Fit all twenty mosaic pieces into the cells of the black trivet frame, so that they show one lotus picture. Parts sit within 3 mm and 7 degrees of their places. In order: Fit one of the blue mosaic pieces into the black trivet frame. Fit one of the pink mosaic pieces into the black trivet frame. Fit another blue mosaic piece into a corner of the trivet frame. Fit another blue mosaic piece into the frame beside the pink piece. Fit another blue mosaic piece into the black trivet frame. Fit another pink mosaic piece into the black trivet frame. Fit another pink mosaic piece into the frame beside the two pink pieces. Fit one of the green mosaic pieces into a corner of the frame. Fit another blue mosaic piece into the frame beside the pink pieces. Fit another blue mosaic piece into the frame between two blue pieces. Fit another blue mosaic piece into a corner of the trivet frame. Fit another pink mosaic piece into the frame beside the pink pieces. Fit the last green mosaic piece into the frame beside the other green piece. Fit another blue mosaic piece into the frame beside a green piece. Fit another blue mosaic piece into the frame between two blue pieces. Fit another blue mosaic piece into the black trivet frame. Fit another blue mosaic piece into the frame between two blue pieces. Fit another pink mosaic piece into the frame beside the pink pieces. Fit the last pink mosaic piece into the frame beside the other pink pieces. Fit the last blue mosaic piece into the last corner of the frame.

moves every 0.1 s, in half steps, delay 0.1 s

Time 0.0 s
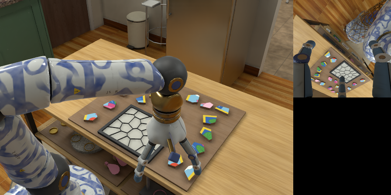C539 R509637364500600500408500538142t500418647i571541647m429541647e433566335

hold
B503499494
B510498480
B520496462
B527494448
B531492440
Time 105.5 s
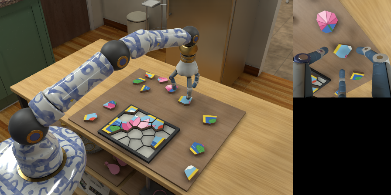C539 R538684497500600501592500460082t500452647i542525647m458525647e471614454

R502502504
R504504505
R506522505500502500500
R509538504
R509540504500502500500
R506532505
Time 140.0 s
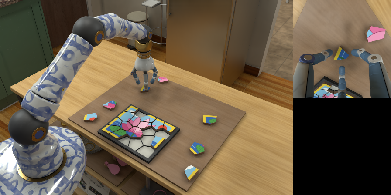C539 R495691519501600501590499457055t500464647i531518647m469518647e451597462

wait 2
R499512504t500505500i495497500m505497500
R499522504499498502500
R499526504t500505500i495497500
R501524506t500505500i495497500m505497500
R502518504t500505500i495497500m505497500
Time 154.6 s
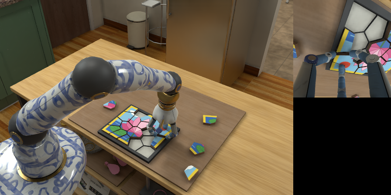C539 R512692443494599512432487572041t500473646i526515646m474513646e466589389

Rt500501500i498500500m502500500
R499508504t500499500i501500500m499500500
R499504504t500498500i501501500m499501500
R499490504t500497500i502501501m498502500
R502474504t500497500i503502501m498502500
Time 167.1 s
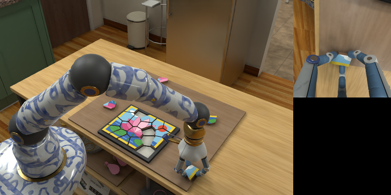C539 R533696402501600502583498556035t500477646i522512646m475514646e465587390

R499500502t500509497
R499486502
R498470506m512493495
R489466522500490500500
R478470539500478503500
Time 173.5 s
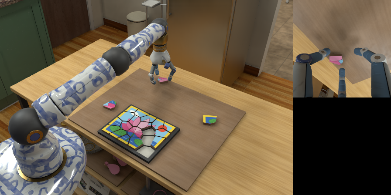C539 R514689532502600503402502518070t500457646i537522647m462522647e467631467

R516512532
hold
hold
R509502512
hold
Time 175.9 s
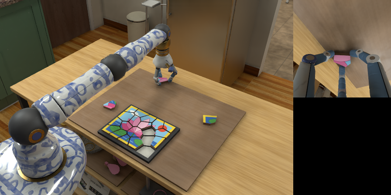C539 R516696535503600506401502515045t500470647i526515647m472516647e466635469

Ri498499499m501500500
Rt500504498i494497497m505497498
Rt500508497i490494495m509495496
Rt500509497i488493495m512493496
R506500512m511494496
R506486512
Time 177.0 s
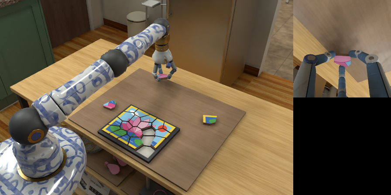C539 R515687527504600503409503540041t500472646i525514646m474515646e470624462

R485490424495580504500e543408387
R483498417495588504500e529414392
R482502414496592505500e519420396
R484502412495594506500
R484502412497594508500
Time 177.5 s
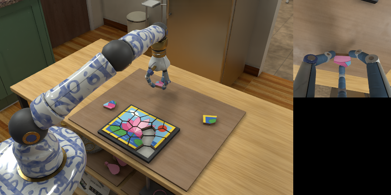C539 R510685507501600498458503591041t500472646i525514646m474515646e474605442

R485502414497594508500
R484502412497594508500
R484502412500592507500
R482502414501594508500e477442407
R484502412502592507500e472446411
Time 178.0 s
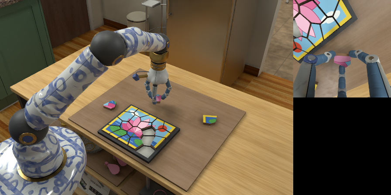C539 R505686483493600500540503592041t500472646i525514646m474515646e468590426

R482502414502592507500e463446417
R484500412502592507500e456448422
R484500412504592505500e450452427
R482502414505590504500
R482506424505580504500
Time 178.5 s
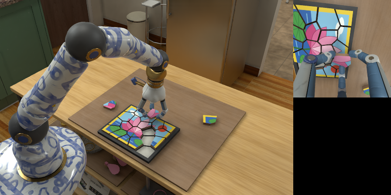C539 R500686459492599510595504532041t500472646i525514646m474515646e456577412

R487508438505568504500
R491510458503548502500
R494508475500528503500
R497506490499512502500
hold
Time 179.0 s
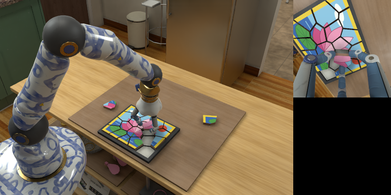C539 R498687448495599516600506493041t500472646i525514646m474515646e448573408

hold
hold
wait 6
R501506506
hold
hold
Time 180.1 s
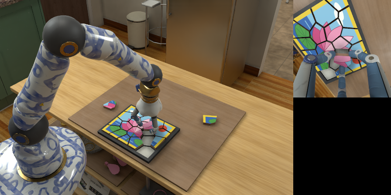C539 R498687448495599515600506494041t500472646i525514646m474515646e449573408

R500502503
hold
R498506506
R496510509
R496514509i489495496m512495496
R497518508500500497500
R498522506
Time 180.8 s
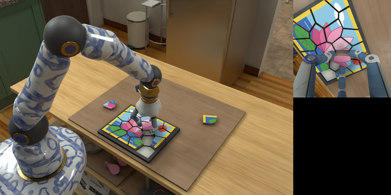C539 R497689449496599516600505494041t500472646i525514646m474515646e449573409

R499522504
R502518504
R502514504
hold
hold
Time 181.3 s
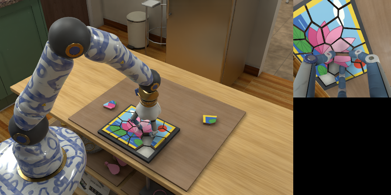C539 R497692449496599516600505494041t500472646i525514646m474515646e451574409

hold
R499506504t500504499i494497498m506497498
Rt500501500i499500500m501500500
Rt500499500i501500500m499500500
R499504504t500498500i501500500m499501500
R499490504t500497500i502501500m498501500
R498476506500498500500t500496501m498501500
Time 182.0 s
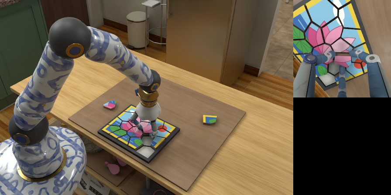C539 R497692449496599516600505494046t500471646i527515647m472516647e451574409

R492474514499486502500t500491501i507505500m493504500
R482482524497470500500t500486500i512507500m489506500
R467492540496450499500t500486500i512507500m489506500
R453500552494432498500e506502492
R443506562494416495500e511504496
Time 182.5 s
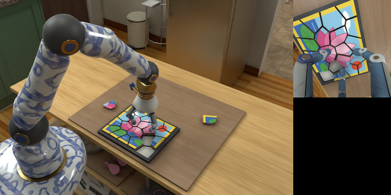C539 R492687454493599512598504521073t500456647i538522647m461522647e448573411

R439506567494406495500t500498500e509504502
R436504572495404496500
R436504572496404495500
R437506570499404494500
R435506569499404494500
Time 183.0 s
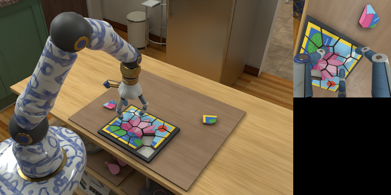C539 R474687472494600501541501591078t500453647i540523647m459523647e451575419

R436506572499404494500e508506503
R435506569501406496500e510508503
R444516561502416497500e512508501
R453526552502430497500e514508501
R467526537502450497500
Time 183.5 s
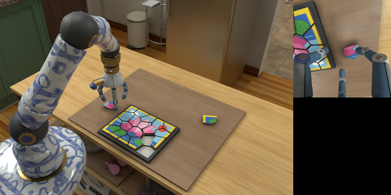C539 R460688487499600499468501595078t500453647i540523647m459523647e455580429

R481520525503470500500
R492512514502488501500
hold
R499504504500500500500
hold
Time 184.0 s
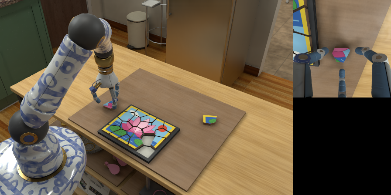C539 R456691490500600500450500587078t500453647i540523647m459523647e457581431

hold
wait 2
R500512503t500505500i496498500m504498500
R502522501502500501500
R500524503t500505500i496498500m504498500
R500522503t500505500i495497500m504497500
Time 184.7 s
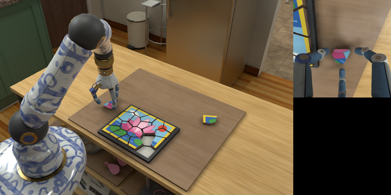C539 R456694490500600501450499587071t500457647i538522647m462522647e458582432

R499518504t500505500m504497500
R501512506t500505500i495497500m504497500
R501508506t500505500i495497500m505498500
Rt500505500i495497500m505498500
Rt500505500i495497500m505498500
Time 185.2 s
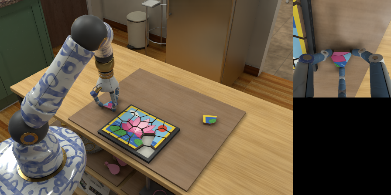C539 R456696490499600501450499587057t500464647i531518647m468519647e458583433

Rt500505500i495497500m505497500
Rt500502499i498499499m502499499
Rt500505499i493496498m506496498
Rt500508497i489494496m510494496
Rt500509497i488493495m512493496
R499500504i488493496
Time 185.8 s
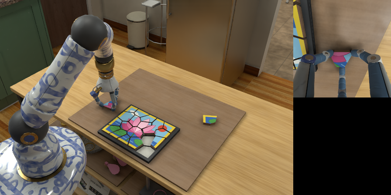C539 R456696490499600501450499587051t500467646i529517647m471517646e458583433

R499488504
R502474504499504502500
R508468496499514502500
R515470486499526502500
R526476472498546503500
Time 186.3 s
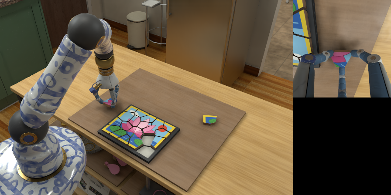C539 R457690489499600501456499590050t500467646i528517646m471517646e455579428

R536480462496564505500
R545490451496578505500e474470432
R549500445496586505500e477474435
R551504443498588506500e476478439
R551504443498588506500e475480443
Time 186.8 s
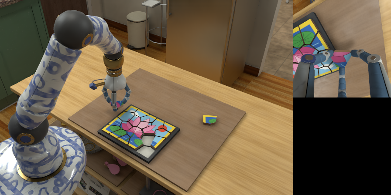C539 R468686474494600501527501596050t500467646i528517646m471517646e450574419

R550502440500590507500e477482445
R550502440500590507500
R549504442501588506500
R549504442502588504500
R549504442504588505500
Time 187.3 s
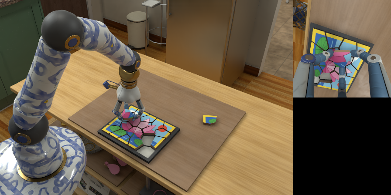C539 R481686458491599508589504546050t500467646i528517646m471517646e445571412

R550502440504588505500
R550504440505588504500
R548504443504586501500
R541506449504576501500e498500463
R534508458504564501500
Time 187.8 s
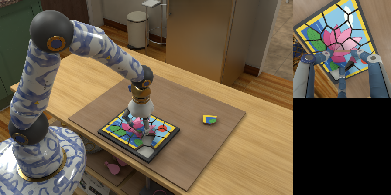C539 R493686443498598517597507476050t500467646i528517646m471517646e442569407

R526510472503546500500
R515508486500526500500
R507506498498512499500
hold
Ri489492497m512495497
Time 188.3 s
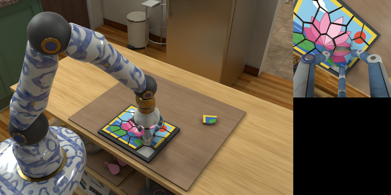C539 R498687437503598520585508448050t500467646i528517646m471517646e441569406

hold
hold
hold
hold
R500512507500500503500i487493496m510493497
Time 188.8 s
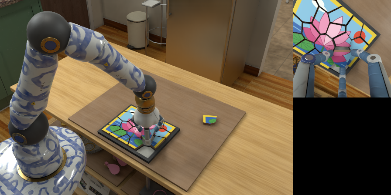C539 R498687437503598519585507448050t500467646i530516647m472518646e441569406

R501520508499500504500
R501524508
R501522506
R499518504
R500516503
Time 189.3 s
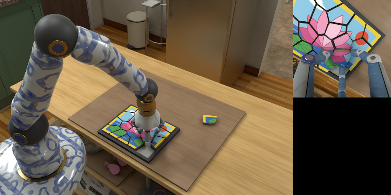C539 R498692438501598519585509448050t500467646i529516647m471517646e446571406

hold
hold
hold
R501504506t500504499i494497498m505497499
Rt500499500i500499500m501500500
R499506504i501500500m499500500
